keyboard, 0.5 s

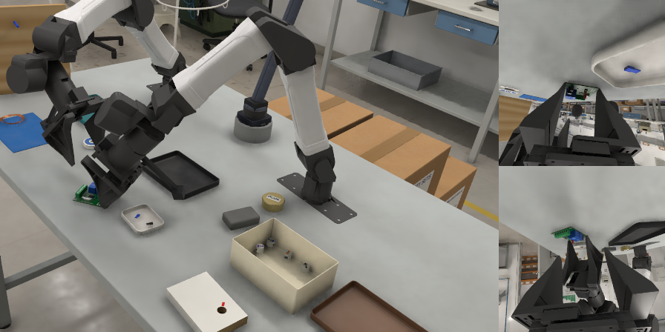R -281 596 971, 60 66 -45, 56 6 83, 75. L -213 650 904, -61 78 14, -23 0 -97, 54. Camera 663, 6 52 86, 99 -11 0

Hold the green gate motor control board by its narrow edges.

L> a2 w3 e4 x10
